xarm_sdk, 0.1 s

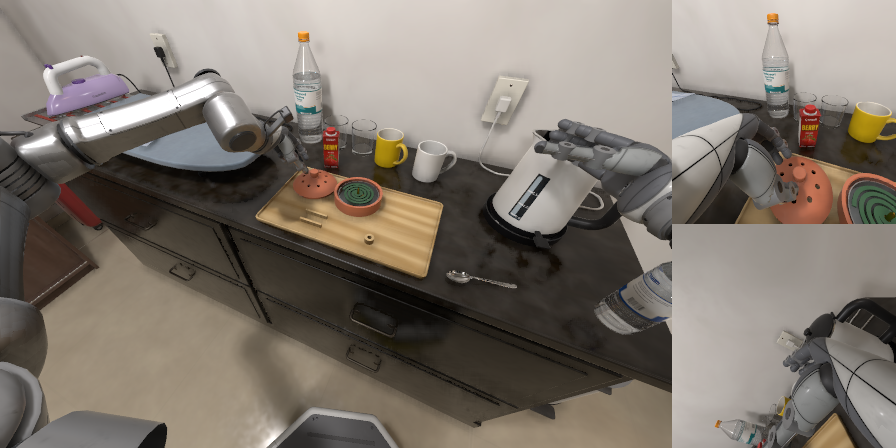R 514 -275 282, 64 76 4, 75 -63 -20, 104, tips 9 -10 133, 25 112 135, 7 113 135, -11 113 131. L 689 156 92, 17 -50 -85, -95 -32 0, 34, tips 15 -26 134, 26 -76 135, 7 -76 135, -11 -43 72. Camera 134 9 465, 68 8 -73, 11 -99 0
right.set_servo_cartesian([514.3, -275.0, 282.2, -79.8, -78.3, -50.2])
right.set_gripper_position(850)
right.move_thumb(8.8, -9.9, 133.1)
right.move_index(24.9, 112.2, 134.9)
right.move_middle(6.5, 112.7, 135.4)
right.move_ring(-11.4, 113.1, 131.4)
left.set_servo_cartesian([689.3, 156.1, 92.3, -180.0, -32.2, -71.4])
left.set_gripper_position(276)
left.move_thumb(14.5, -26.0, 134.1)
left.move_index(25.6, -75.8, 135.1)
left.move_middle(6.6, -75.8, 135.0)
left.move_ring(-10.7, -43.5, 71.7)

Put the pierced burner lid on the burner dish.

right.set_servo_cartesian([514.4, -275.2, 282.0, -79.6, -78.3, -50.5])
left.set_servo_cartesian([691.4, 156.9, 87.4, -180.1, -32.7, -70.4])
left.set_gripper_position(273)
left.move_thumb(14.7, -25.8, 134.1)
left.move_index(25.6, -75.6, 135.2)
left.move_middle(6.6, -75.1, 135.1)
left.move_ring(-10.7, -43.5, 71.8)
